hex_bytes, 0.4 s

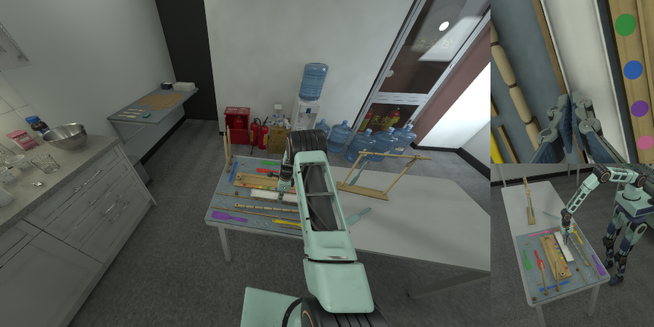R 205 800 575, 0 100 0, 18 0 98, 2. Base. Camera 1599, 0 67 74, 100 0 0

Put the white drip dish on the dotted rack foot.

A489F4647800800800FFF800800800
